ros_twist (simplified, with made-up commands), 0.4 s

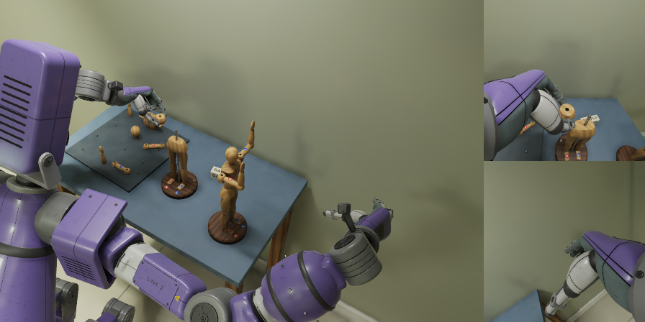R 311 -695 359, 67 47 -57, 57 -82 0, 96, tips 15 -12 123, 21 106 124, 4 106 125, -13 107 122. L 519 -116 266, -2 -64 -77, -100 2 0, 16, tips 15 -25 124, 15 -67 125, 7 -45 63, -10 -44 55. Base. Camera -340 -616 1094, 68 19 -71, 33 -94 6

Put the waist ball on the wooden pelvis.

right_twist: {linear: {x: 0.000, y: 0.000, z: 0.000}, angular: {x: 0.00, y: 0.00, z: 0.00}}
right_gripper: {position: 0.096}
right_thumb: {thumb_x: 0.000, thumb_y: 0.000, thumb_z: 0.000}
right_index: {index_x: 0.000, index_y: 0.000, index_z: 0.000}
right_middle: {middle_x: 0.000, middle_y: 0.000, middle_z: 0.000}
right_ring: {ring_x: 0.000, ring_y: 0.000, ring_z: 0.000}
left_twist: {linear: {x: -0.017, y: -0.117, z: 0.004}, angular: {x: 0.00, y: 0.00, z: 0.02}}
left_gripper: {position: 0.001}
left_thumb: {thumb_x: 0.000, thumb_y: 0.000, thumb_z: 0.000}
left_index: {index_x: 0.000, index_y: 0.000, index_z: 0.000}
left_middle: {middle_x: 0.000, middle_y: 0.000, middle_z: 0.000}
left_ring: {ring_x: 0.000, ring_y: 0.000, ring_z: 0.000}
cmd_vel: {linear: {x: 0.000, y: 0.000}, angular: {z: 0.000}}
